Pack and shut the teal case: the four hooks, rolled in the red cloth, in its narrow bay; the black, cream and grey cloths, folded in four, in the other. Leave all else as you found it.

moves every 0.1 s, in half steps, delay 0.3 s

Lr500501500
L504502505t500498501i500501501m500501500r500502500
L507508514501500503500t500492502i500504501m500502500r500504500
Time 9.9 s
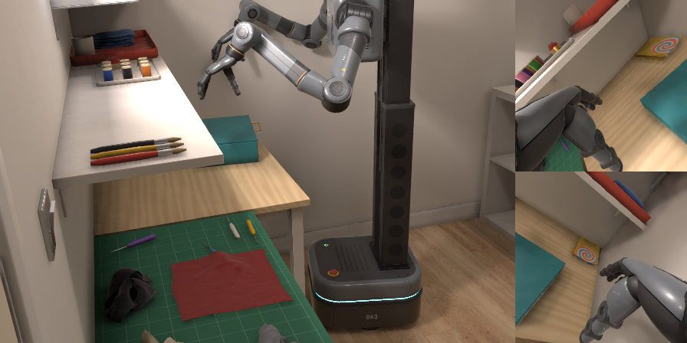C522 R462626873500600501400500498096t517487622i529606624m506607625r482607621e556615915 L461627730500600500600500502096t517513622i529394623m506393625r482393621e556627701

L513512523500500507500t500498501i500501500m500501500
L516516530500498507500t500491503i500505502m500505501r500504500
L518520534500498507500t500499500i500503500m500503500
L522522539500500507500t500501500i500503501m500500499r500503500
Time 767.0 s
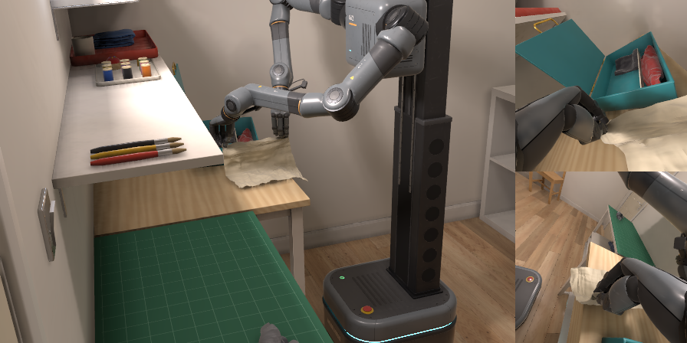C522 R517673754500600503490503401000t515548620i524555625m506554623r487549621e522563840 L461674734493599509563511423000t516457622i524445625m506446623r487451621e556624669

R510500478507488500500e471480447 L512502472507498507500
R510504478507488500500e470478441 L511504473510500507500
R510506478509488501500e473482439 L509506475510500507500
R511508476510486499500e476486438 L509508475509498508500
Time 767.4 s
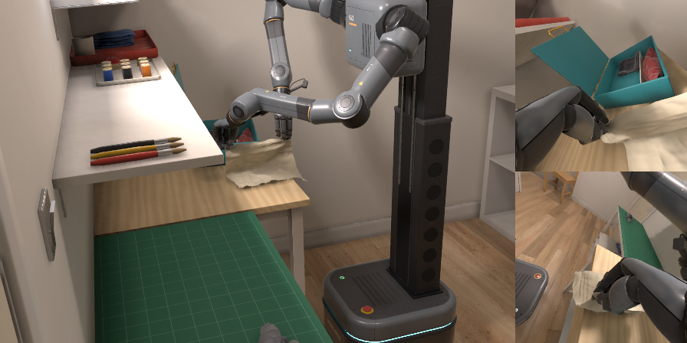C522 R519673749500600509499509400000t515548620i524554625m506554623r487549621e515558829 L463674728487598515563520425000t516457622i524445625m506446623r487451621e562628663

R511508476510486499500e480488441 L509508475509498508500
R508508477510486499500e482490440 L509510475507500507500
R508510477509486501500e485492440 L510512478508500506500
R510512478509488501500e488494439 L509512479510498507500
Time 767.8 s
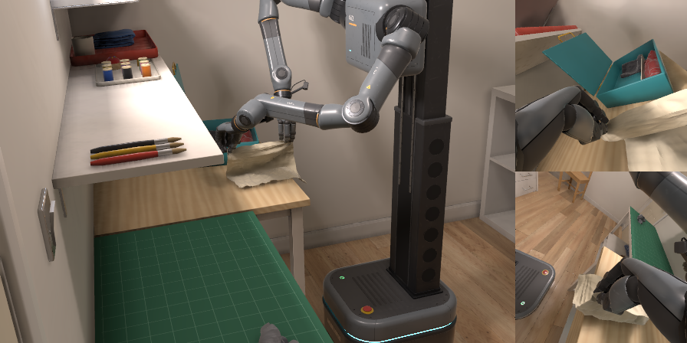C522 R521674744498599516509516402000t515548620i524554625m506554624r487549621e509554816 L466676722481596521562528427000t516457622i524445625m506446623r487451621e568630658

R510512478509488501500e491494438 L510514478509498508500
R508510477509488501500e494496441 L510514478507500507500
R510512478508488503500e496498445 L510516478508500506500
R510514478508488503500e498500441 L509516479508500506500
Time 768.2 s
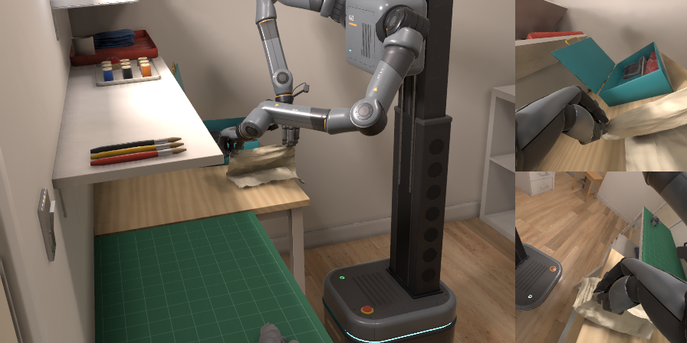C522 R523677740496597523518523404000t515548620i524554625m506554624r487549621e506552803 L468678718476593527561536430000t516457622i524445625m506446623r487451621e574632655

R510516478508488503500e500502442 L509518479507500507500
R510518478508488503500e503504437 L507520478507500507500
R509520479506488502500e505506443 L509520479508500506500
R509520479506488502500 L509520479508500506500
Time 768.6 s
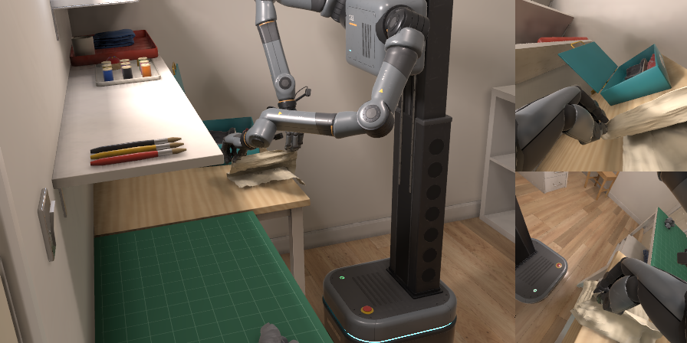C522 R525680735492596528526529408000t515548620i524554625m506554624r487549621e505552789 L470682713472590533559543432000t516457622i524445625m506446623r487451621e578633652

R511520481506488502500 L508520481506500506500
R508520484506490502500 L507520486504500505500
R507518486503492502500 L506518487507502504500
R506518487503494502500 L504518486507500504500
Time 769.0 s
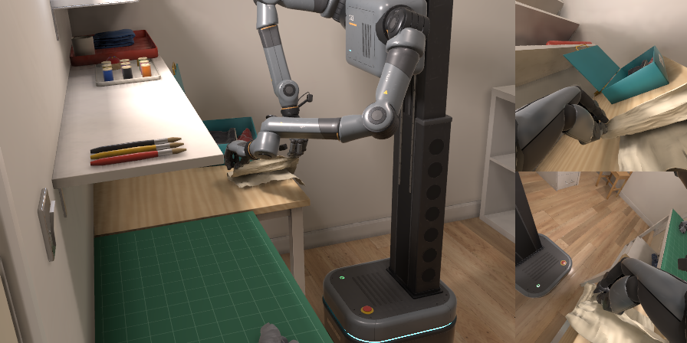C522 R527685731487594533534535413000t515548620i524554625m506554624r487549621e506553776 L471686708467587538557550435000t516457622i524445625m506446623r487451621e582634651

R505518489503494502500 L506518487505500503500
R507520490503494499500 L505518489504500505500
R507520490502494501500 L503518488
R506518492502494501500 L504518491503500502500
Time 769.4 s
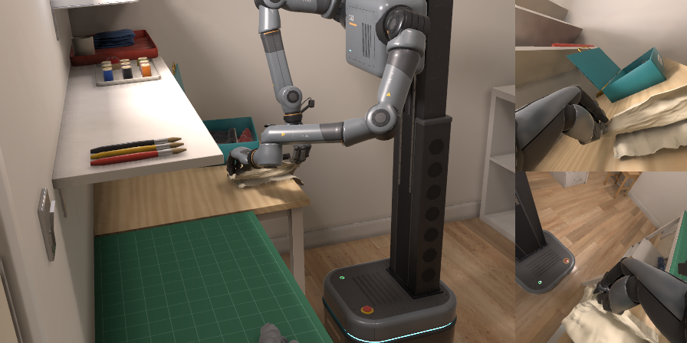C522 R528689728484592535538538416000t515548620i524554625m506554624r487549621e508556767 L473690706465584541555554437000t516457622i524445625m506446623r487451621e584636653

R502516494502496501500 L504516491505500503500
R503514495502496501500 L504514493
R502510497 L501510496
hold
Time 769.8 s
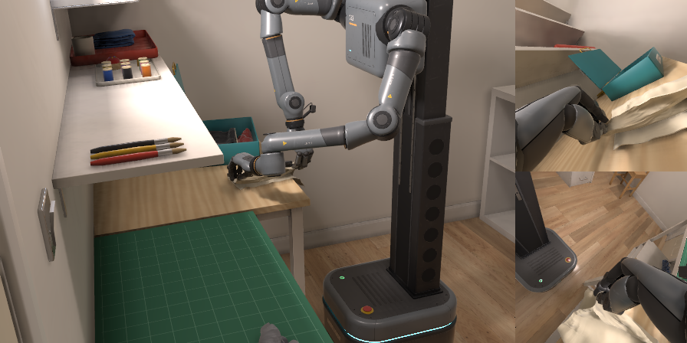C522 R529693726482592536542540418000t515548620i524554625m506555624r487549621e509559762 L474694703462582544553558438000t516457622i524445625m506446623r487451621e585637655

L500500500
hold
hold
R501502498 L499500497502500501500
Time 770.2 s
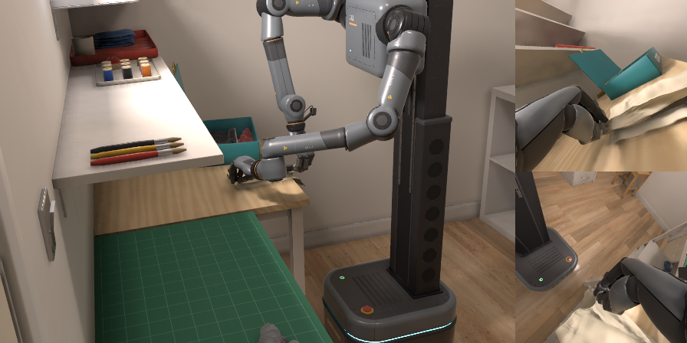C522 R529695725481591536542541419000t515548620i524554625m506555624r487549621e510561760 L474696703462581544553558439000t516457622i524445625m506446623r487451621e585638657

R502504497500502500500 L501504496
R503508492500504500500 L501506496502500501500
R503510492500506500500 L502506494
R503510492500506500500 L503508492502500501500
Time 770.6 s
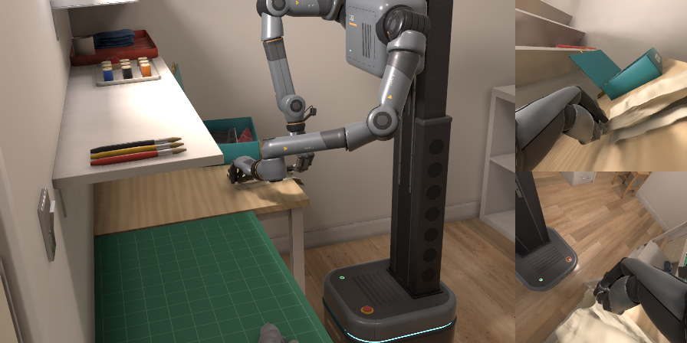C522 R529695725481591536542541419000t515548620i524554625m506555624r487549621e510561760 L474696702462581545553559439000t516457622i524445625m506446623r487451621e585638657

R504510491500506500500 L503508492
R506510492500506500500e499514497 L503508492501500503500
R504510493500504500500e499512502 L502508494502500504500e497500501
R502508494500504500500 L502506497e499504497
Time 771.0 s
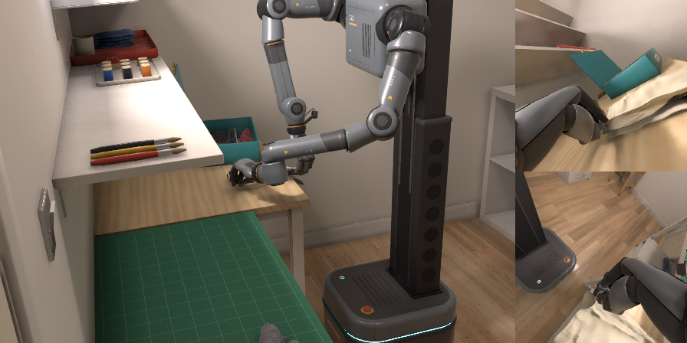C522 R530697723483591537539541417000t515548620i524554625m506555624r487549621e510563759 L475698701461580546552560440000t516457622i524445625m506446623r487451621e585638658

R503506495 L501504496
hold
hold
hold
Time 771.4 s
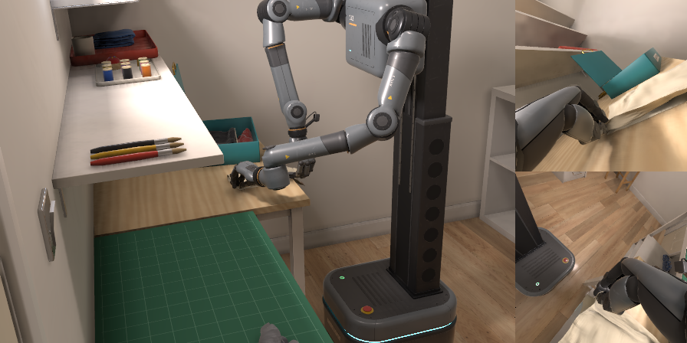C522 R531699722484591538536541416000t515548620i524554625m506555624r487549621e510566758 L475699700460579547551562440000t516457622i524445625m506446623r487451621e584639658

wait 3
Rt505513494i499487494r500501500 Lt504482492i499514494m500505498r500499500
R500500500t503503499i499493497m500498499r500504500 Lt502491497i499508497m500502500r500496500
Rt502492502i500501499m500502500r499508500 Lt501503500i500500499m500498500r499493500
Rt502488504i500504500m500503501r499508500 Lt501507502i500497500m500496501r499493500
Rt503487504 Lt501507502r499494500
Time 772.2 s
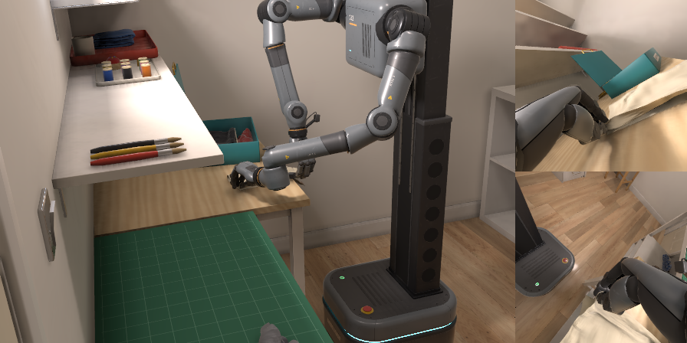C522 R531700722484591537536541416000t515548620i524554625m506555624r487549621e510566758 L475699699460579547551562440000t516457622i524445625m506446624r487451621e584639658

Rt502490503i500502500 Lt500506501i500497500
Rt501494500i500503500m500503500r500503500 Lt500504500i500497500m500497500r500496500
Rt500497500m500503500
R501498498t499500499 L501500498
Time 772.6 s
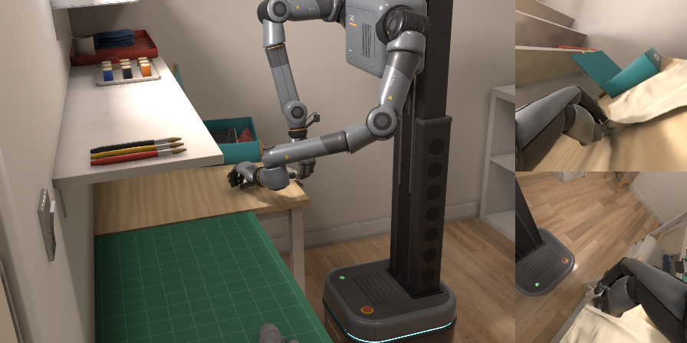C522 R531700722484591538536541416005t517537624i524558625m506557625r486558621e511566758 L475699699460579546551562440004t517463624i524443625m506443625r487443621e584639658

Rr500501500
Rt500498500i500503500m500503500r500503500 Lt500502500i500498500m500498500r500498500
Rt500497500
R501498496m500503500r500503500 L501500498i500498500m500498500r500498500
